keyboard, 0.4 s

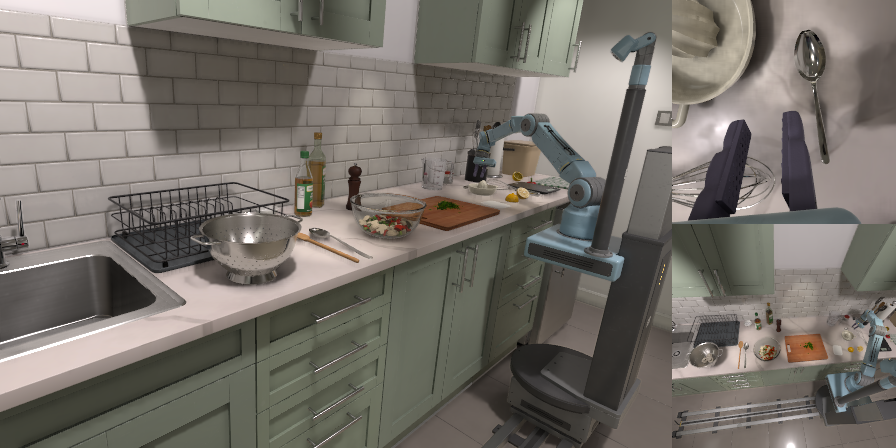R 735 367 2208, -27 91 -32, -77 0 64, 26. Base. Camera 1351, 1 29 96, 100 -5 0

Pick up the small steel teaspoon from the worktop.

> a1 f11 w15 i1 q1
